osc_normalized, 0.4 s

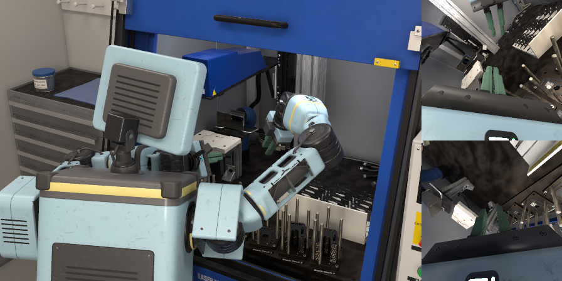R 614 -309 247, 32 39 -87, -79 -40 -47, 22. L 505 -161 257, 83 -50 -25, -44 -31 -84, 2. Base. Camera -1190 -467 1083, 90 17 -41, 18 -98 -2

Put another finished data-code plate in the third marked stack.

[0.055, -0.654, -0.211, -0.147, 0.324, -0.645, 0.59, -0.113, 0.015, -0.107, 0.579, -0.071, -0.194, 0.99, 0.000, 0.000, 0.000]
